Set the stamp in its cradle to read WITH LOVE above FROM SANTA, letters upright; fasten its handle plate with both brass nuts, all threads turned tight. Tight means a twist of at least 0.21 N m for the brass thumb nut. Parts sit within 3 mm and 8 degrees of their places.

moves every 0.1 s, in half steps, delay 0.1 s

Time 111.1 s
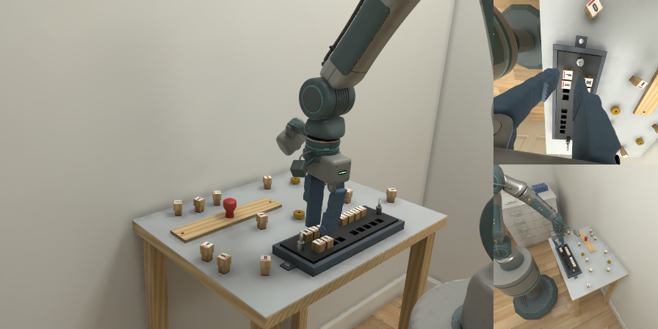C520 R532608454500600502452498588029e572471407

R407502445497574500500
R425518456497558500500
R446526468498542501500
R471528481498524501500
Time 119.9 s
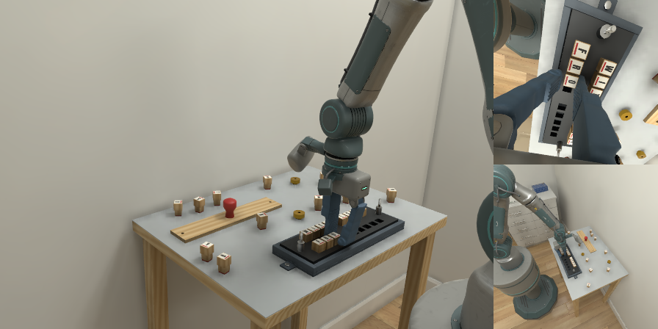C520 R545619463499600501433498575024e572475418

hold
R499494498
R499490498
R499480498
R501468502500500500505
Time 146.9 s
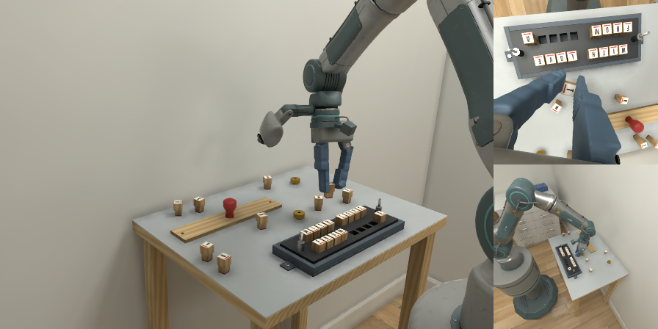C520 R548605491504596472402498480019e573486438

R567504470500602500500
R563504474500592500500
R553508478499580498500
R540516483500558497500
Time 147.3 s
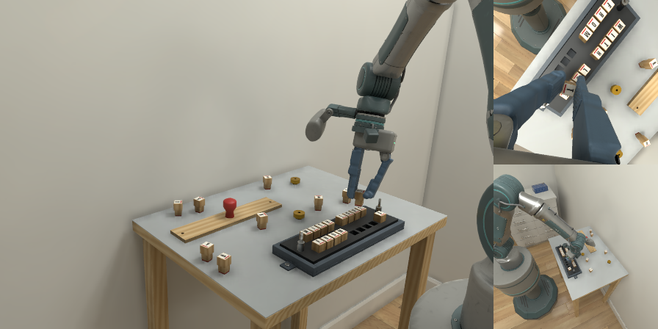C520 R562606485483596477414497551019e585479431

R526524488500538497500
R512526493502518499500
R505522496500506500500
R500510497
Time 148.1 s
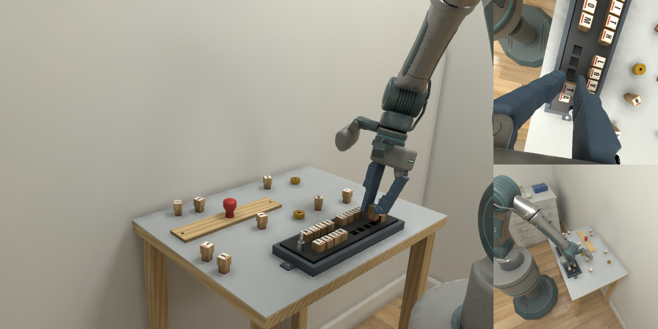C520 R568613483478596483434498575019e589479431

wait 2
R505502496521496475500
R509506498538494454500
R500502497534494465500
R498502501515498486500
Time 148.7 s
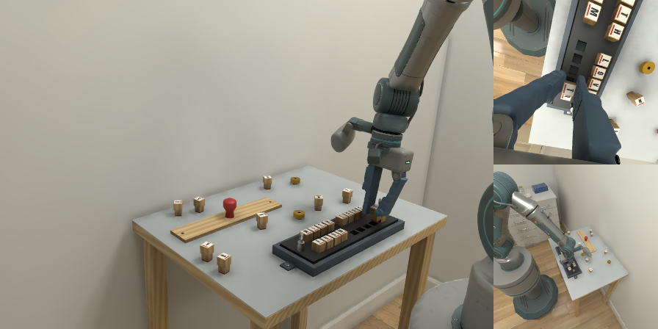C520 R569614483494600495432499574019e585476426

R502504503
R501504502
R502506499
R502508499
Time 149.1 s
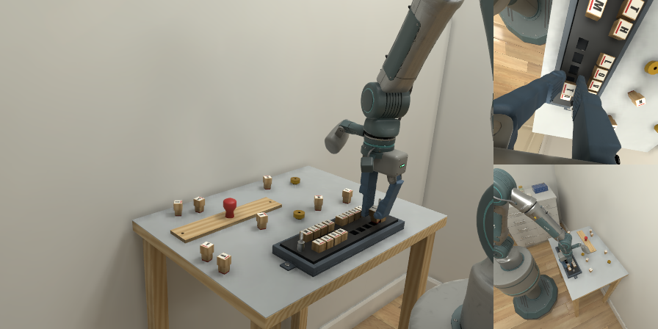C520 R569615483499600501432499573019e583476425

R503510500
R503512500
R502510499
hold
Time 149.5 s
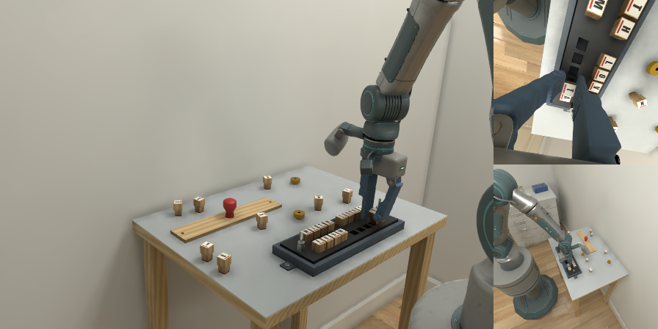C520 R568616483499600502432498573019e583476426

hold
R502504499
R502500499
hold
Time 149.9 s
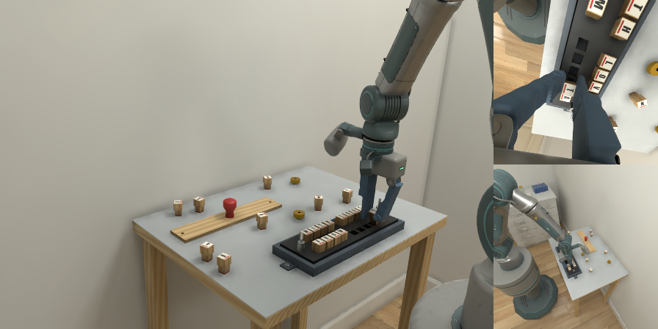C520 R568616483500600502432498573019e583476426

hold
hold
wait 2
R502494499
R502490499500500503500
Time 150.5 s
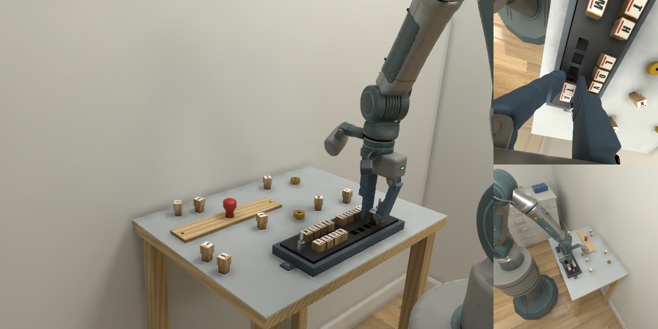C520 R568616483499600502432498573019e583476425

R500490497483500518500
R498492497469500533500
R497496500474498529500
hold
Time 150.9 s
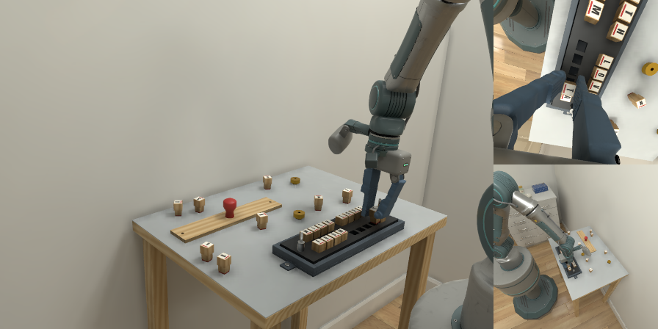C520 R569615483489599491432499574019e586478429

R496498495500500503500
R499502496
R500504497
R500508497
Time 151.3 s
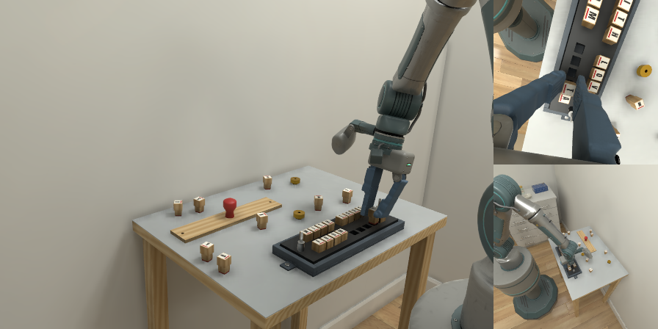C520 R568615483483598486432498573019e588479431

R500510497
R500516497
hold
hold
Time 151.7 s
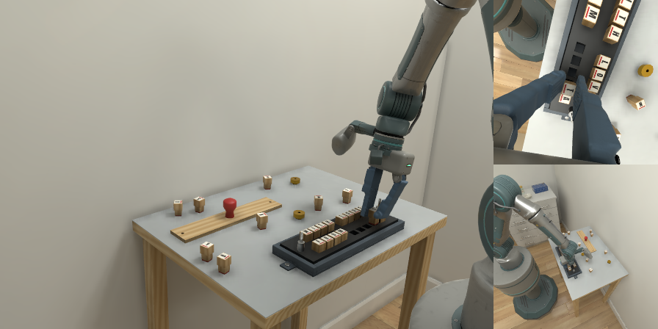C520 R568615483483598486432498573019e587479432

hold
R502508499
R502502499
R502500499
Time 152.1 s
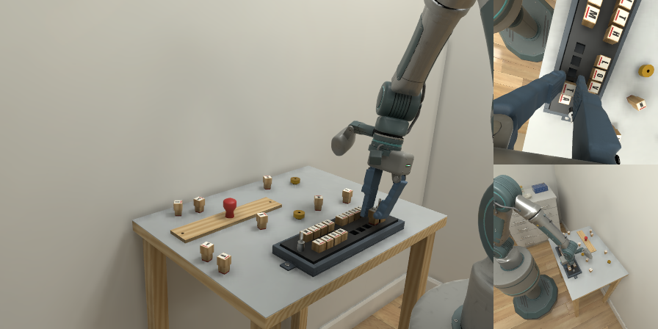C520 R568616483483598486432499573019e587480432

hold
hold
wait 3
R500496497
R500490497
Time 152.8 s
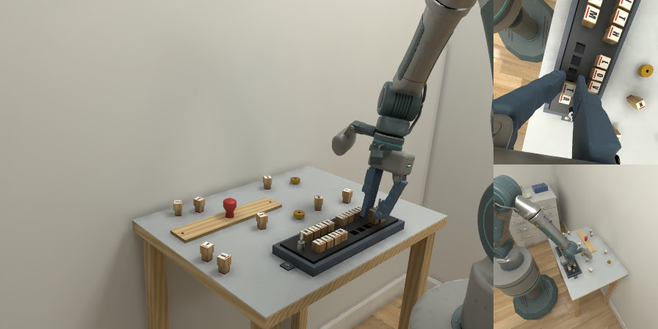C520 R568616483483597486432498573019e588479432

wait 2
R500498497
hold
R500500497
R500502497
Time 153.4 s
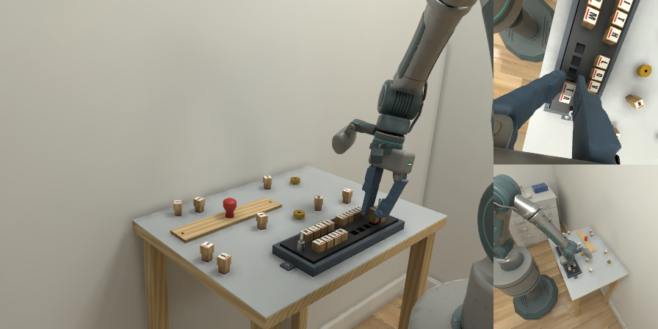C520 R568615483483598486432498573019e588479431

R500506497
R500508497
R500508497
R500512497
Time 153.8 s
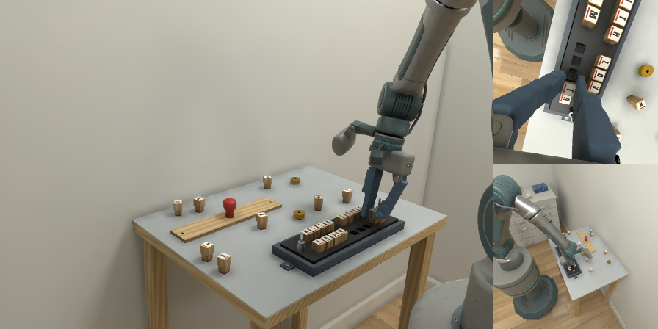C520 R568616483483598486432498573019e587479432

R500514497
hold
hold
R500506497
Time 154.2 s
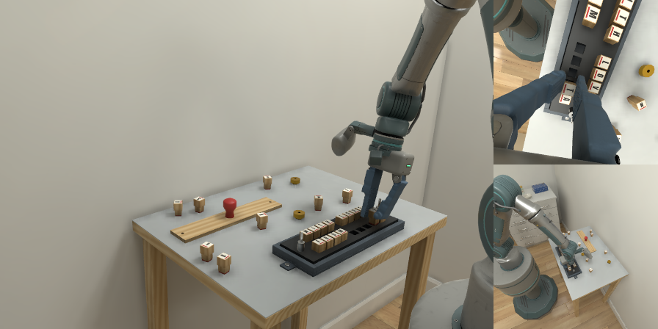C520 R568616483483598486432499573019e587479432

R500502497
R500500497
hold
hold
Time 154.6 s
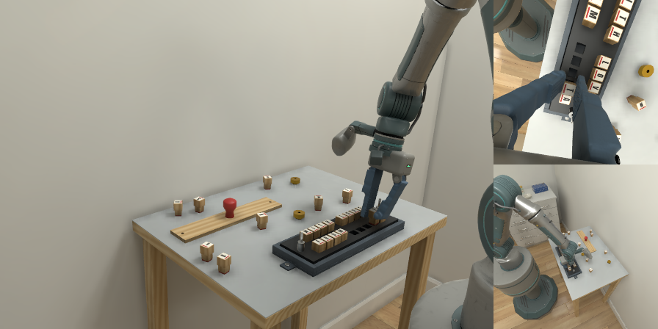C520 R568616483483598486432498573019e587479432

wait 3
R500496497
R500492497
R499492496
R500494493
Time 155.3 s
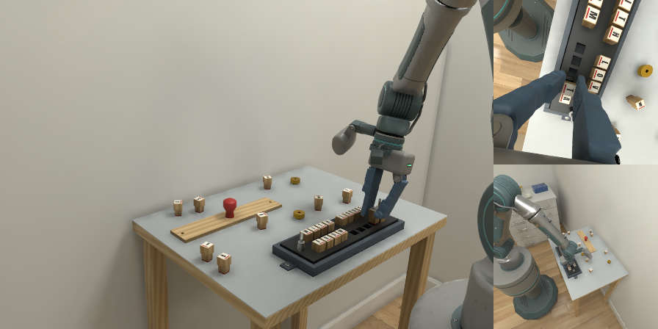C520 R568615483483598486432498573019e588479431

hold
hold
R499500498
R499502498
R500506497
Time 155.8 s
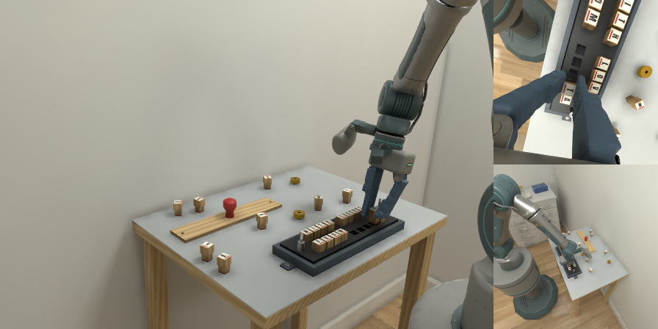C520 R568615482483598486432498573019e587479431

R500508497
R500510497
R500510497
hold
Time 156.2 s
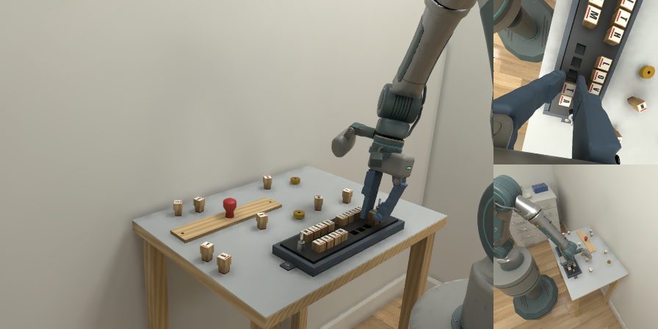C520 R568617482483598486432498573019e587480432

hold
hold
R500500497
R500500497500500500510
R500500497500500500505
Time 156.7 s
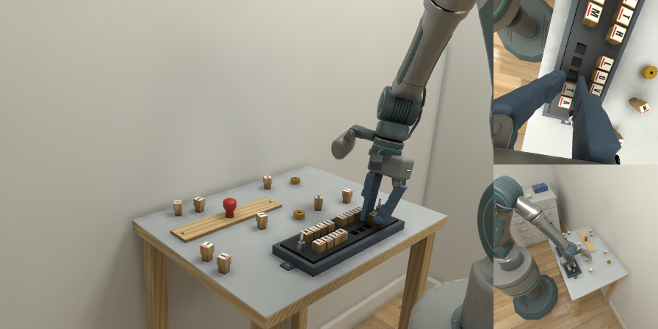C520 R568618482482598486432498573019e587480433

hold
hold
hold
R500496497
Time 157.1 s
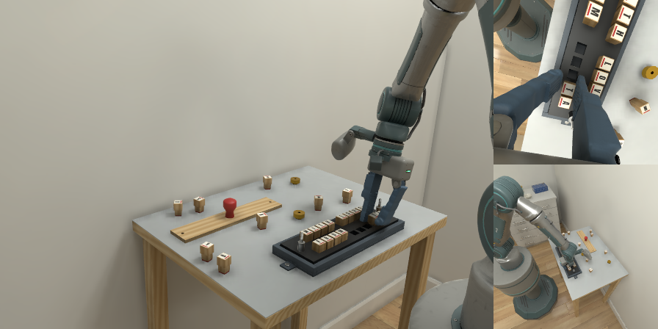C520 R568618482482597486432498573024e587480433

R499492498
R499482498
R499470498500500500505
R497458502500504500500
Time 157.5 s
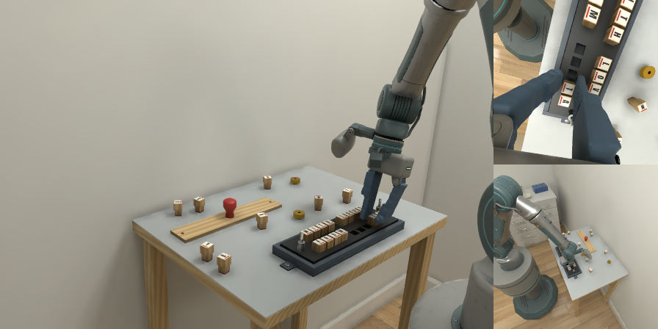C520 R568616482482597486432498573024e587480432

R491452512502510499500
R475456541505526494500
R457468567506544488500
R443482587505560484500
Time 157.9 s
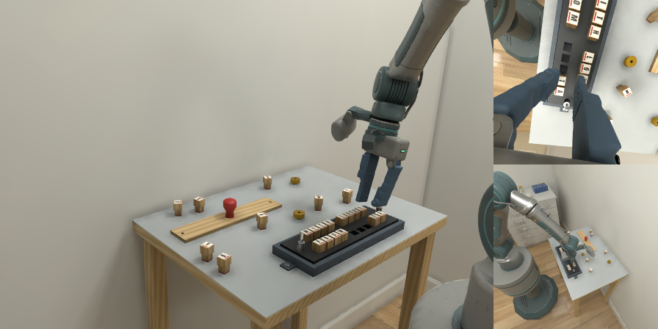C520 R564608488484598491442498582029e587477427

R439492595506568481500
R443502592506566481500
R448512581502558483500
R461522561503546488500
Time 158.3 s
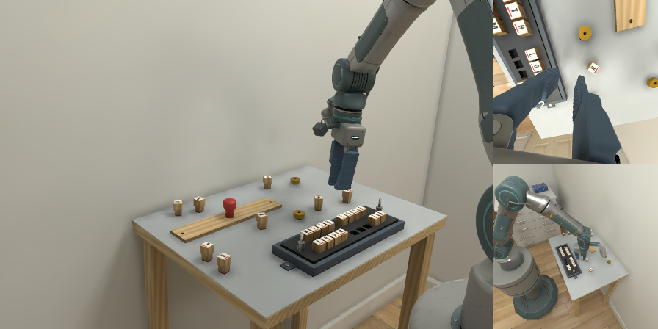C520 R552607508495600499485501599029e578483435

R472528543501532492500
R487524520502516496500
R496520505502506499500
R500510497
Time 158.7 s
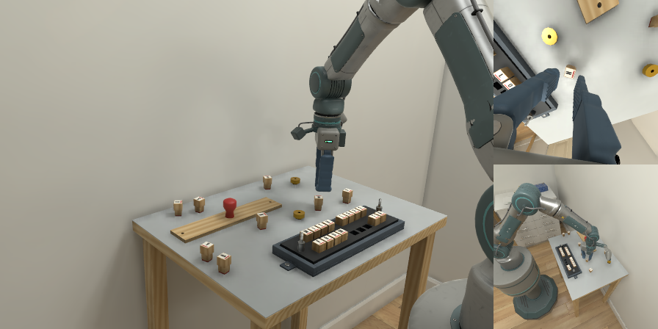C520 R547613516501600499505500600029e572491444

hold
hold
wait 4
R500510497
R500522497500498500500
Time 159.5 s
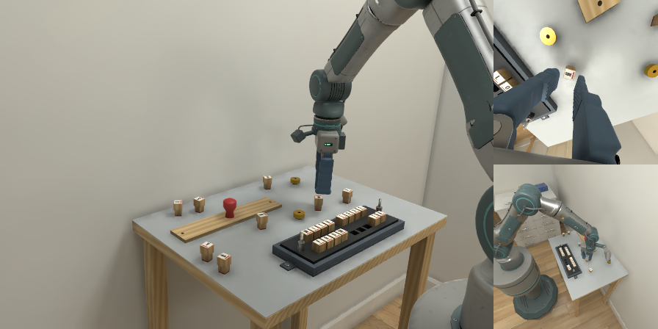C520 R547614516501600500505500600029e572491444

R501530494
R501528494
R500520493
R501512494
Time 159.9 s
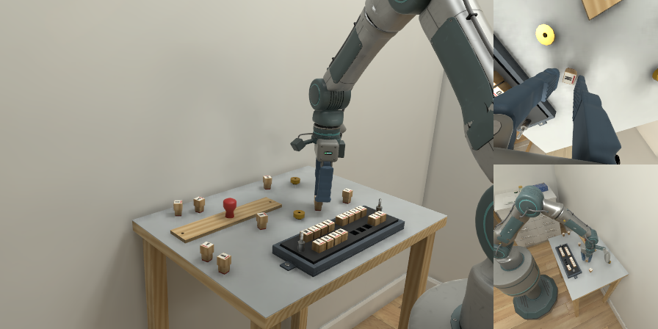C520 R547620515501600500504500600029e571494447

R499504496
hold
hold
R500496497500500500471
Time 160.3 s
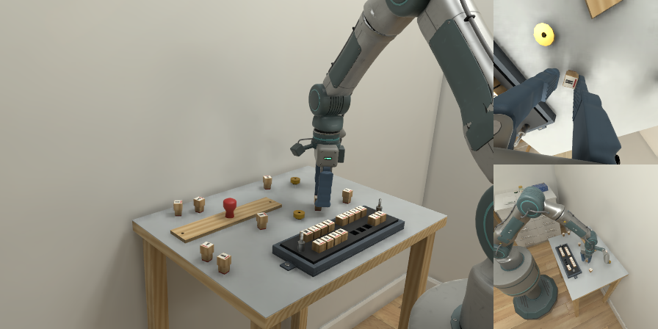C520 R547622515501600500504500600029e571494447

hold
hold
hold
R500498497
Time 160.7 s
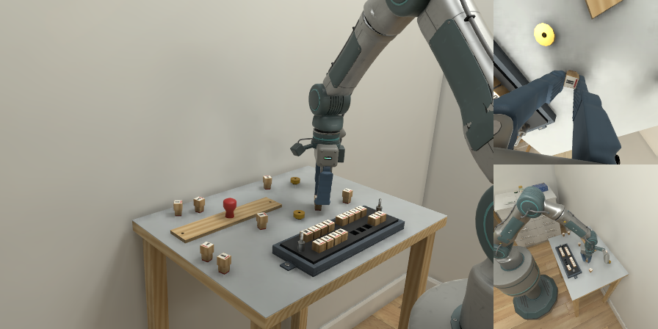C520 R547622515501600500504500600019e571494447

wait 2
R500482497
R500466497
R500448497502496499500
R502442493500488500500
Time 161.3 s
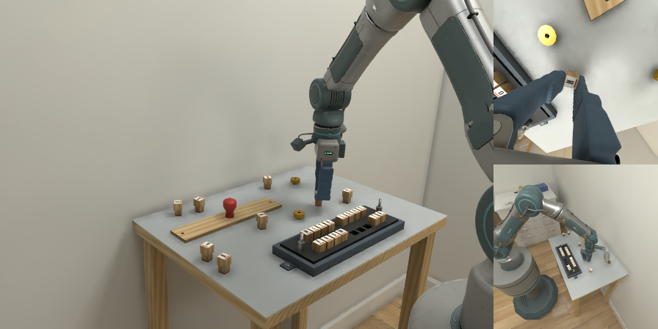C520 R547617515501600500504500600019e571493446

R506450485500464500500
R511466474500436500500
R515478466500412500500
R519482461501400502500
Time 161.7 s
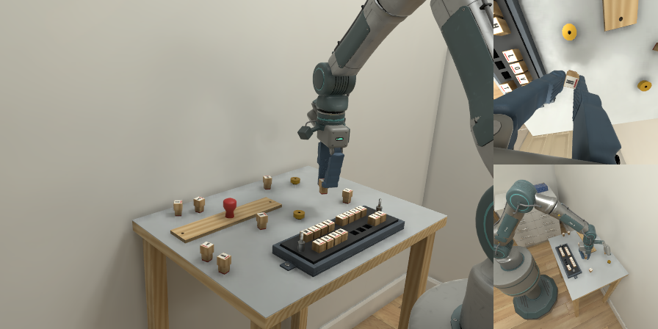C520 R549609511501600500471500596019e573488440

R520486460500394503500
R520486460498392501500
R520490460500392500500
R520492460500392500500
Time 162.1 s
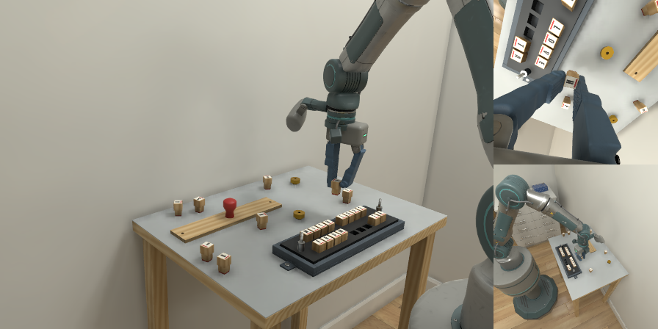C520 R553606504500600500412500548019e576482434

R520494460500392500500
R520494460498392501500
R520496460498392501500
R520496460498392501500
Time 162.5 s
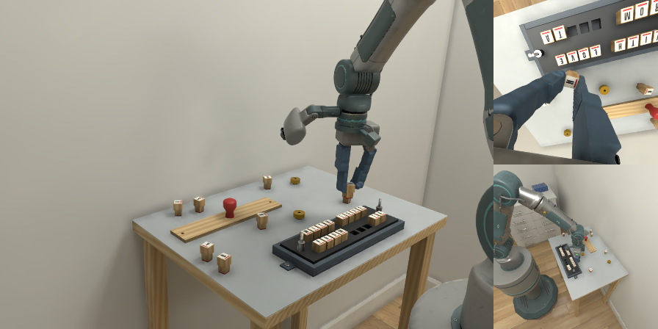C520 R557606496499600499404499471019e579479428

R519498459498392501500
R520498460500392500500
R520500460500392500500
R520500460499392498500
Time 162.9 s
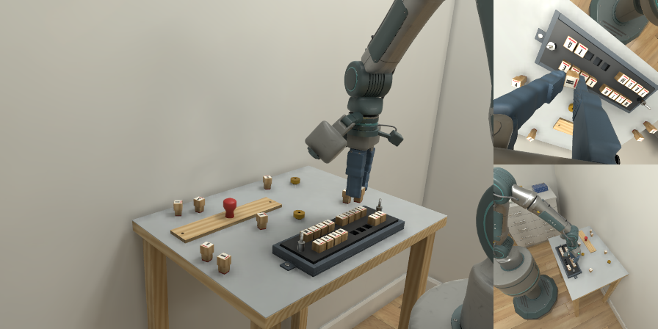C520 R561606488499600498453498412019e581476424

R520502460499392498500
R519504461499392498500
R518506464497402500500
R516510468497414500500
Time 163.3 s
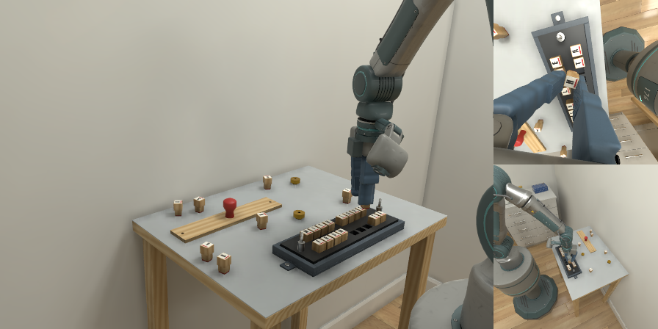C520 R565607480501600498529497404019e583473419

R512518476500436500500
R508524484502458499500
R504524489502480499500
R501520494500492500500
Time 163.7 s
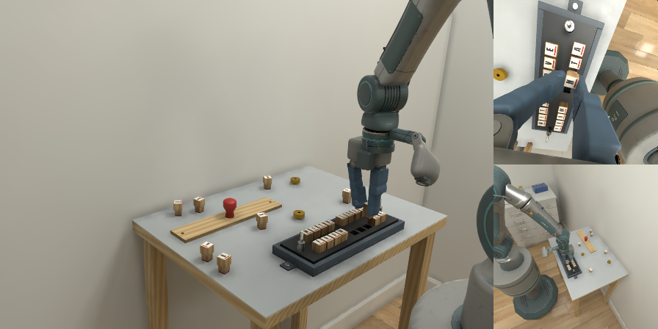C520 R568611476502600498565497424019e583473419

R500512497
hold
hold
hold
hold
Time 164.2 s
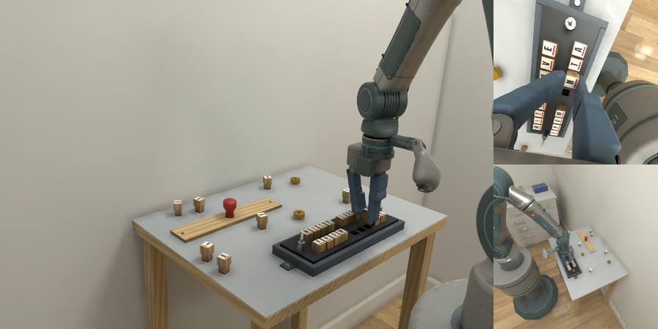C520 R568614476502600497566497425019e582474421

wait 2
R499502498
R498506497
R498506497
R500504497
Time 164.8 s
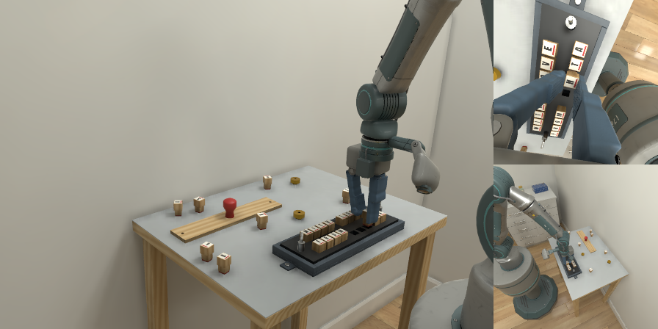C520 R567615476502600497566496425019e582475422

R500504497
R500506497
R500510497
R500510497
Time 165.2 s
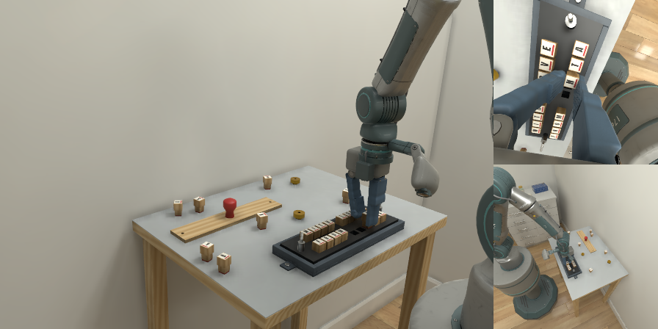C520 R567616476502600497566497425019e582475423

hold
R500500497
hold
hold
R500502497
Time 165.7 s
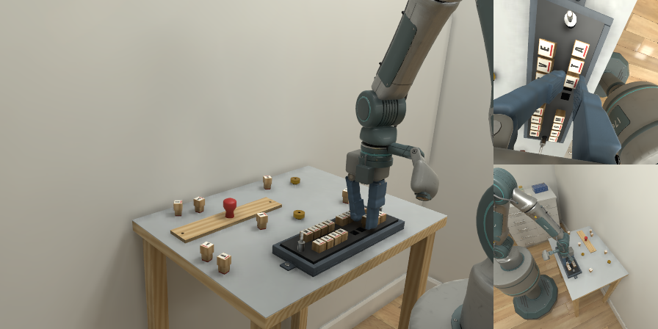C520 R567618476502600497566497425019e581476424

R500506497
hold
R500502497500500500510
R500498497500500500505
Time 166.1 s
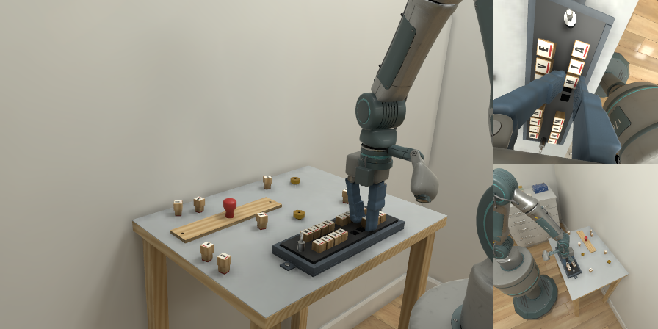C520 R567619476502600497566497425019e581476425

hold
hold
hold
hold
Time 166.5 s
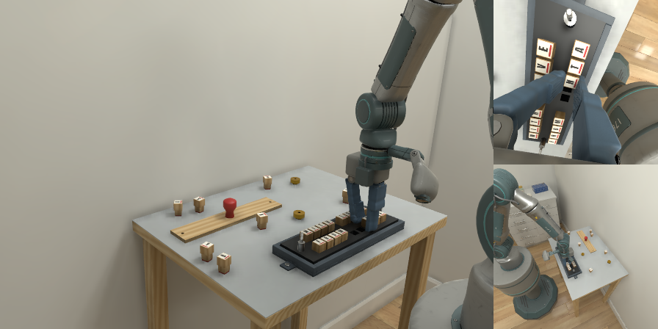C520 R567619476502600497566496425020e581476425

hold
hold
R500492497
R502480496
R499466498502498499505
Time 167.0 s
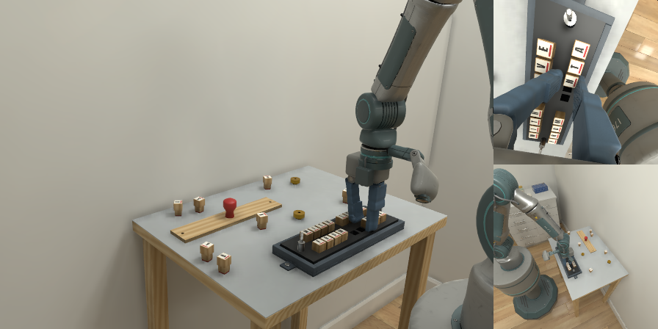C520 R567619475502600497566496425024e581476425

R484458502502496499500
R462458506502492499500
R429466515505482496500
R399474522506474495500
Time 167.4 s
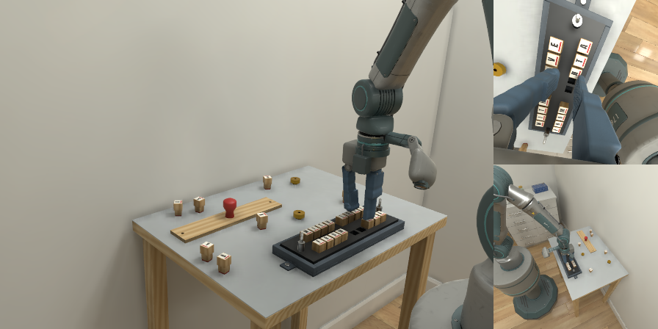C520 R564611476503600498568497427029e581474420

R380482527508470494500
R374486528509468496500
R371488528509466498500
R371490528509466498500
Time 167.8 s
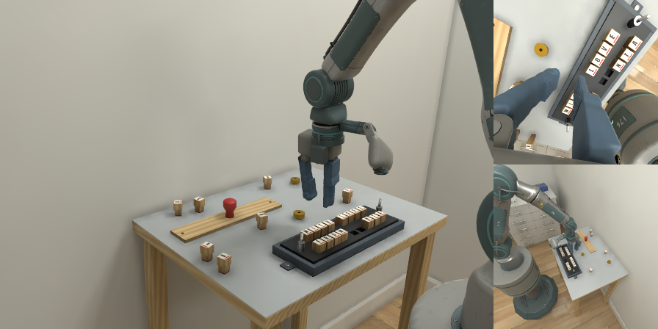C520 R541607482508600505582497443029e570476420

R373494530510466497500
R371496528510468497500
R370498529510468500500
R371498531510466500500
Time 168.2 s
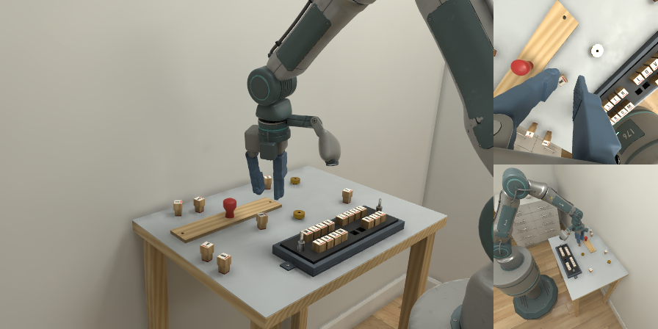C520 R514606488508599513593497464029e556483424

R372500532511466502500
R373502530511468502500
R379506528511468502500
R387510526510470503500
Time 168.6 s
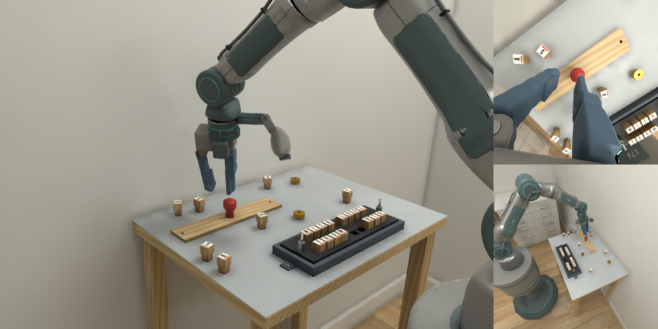C520 R486607495505598521599498487029e542493427

R406512525510476503500
R430514520507482502500
R463518510504488502500
R488518504
